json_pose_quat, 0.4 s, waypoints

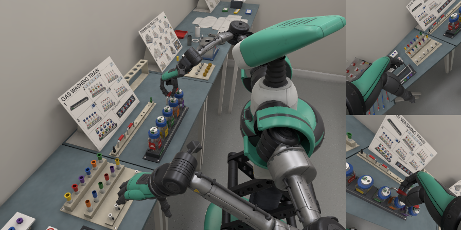R 449 -213 204, 0 0 -100, 99 -17 0, 10, tips 15 34 125, 23 59 125, 6 59 126, -10 42 58, -22 42 52. L 378 433 298, -1 0 -100, -94 34 1, 96, tips 15 12 123, 21 -106 124, 4 -106 125, -13 -107 122, -28 -104 102. Base. Camera 231 828 908, 15 -77 -62, -98 -18 -2
{"right": {"position": [0.449, -0.213, 0.204], "rotation": [0.001, 0.765, 0.644, 0.001], "gripper": 0.010, "thumb": [0.015, 0.034, 0.125], "index": [0.023, 0.059, 0.125], "middle": [0.006, 0.059, 0.126], "ring": [-0.010, 0.042, 0.058], "little": [-0.022, 0.042, 0.052]}, "left": {"position": [0.378, 0.433, 0.298], "rotation": [0.004, 0.575, -0.818, -0.001], "gripper": 0.096, "thumb": [0.015, 0.012, 0.123], "index": [0.021, -0.106, 0.124], "middle": [0.004, -0.106, 0.125], "ring": [-0.013, -0.107, 0.122], "little": [-0.028, -0.104, 0.102]}, "base": [0.000, 0.000, 0.000]}

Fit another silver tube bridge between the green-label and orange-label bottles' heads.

{"right": {"position": [0.448, -0.217, 0.196], "rotation": [-0.002, 0.755, 0.656, -0.002], "gripper": 0.000, "thumb": [0.015, 0.041, 0.123], "index": [0.023, 0.057, 0.124], "middle": [0.006, 0.054, 0.124], "ring": [-0.010, 0.041, 0.058], "little": [-0.021, 0.041, 0.053]}}
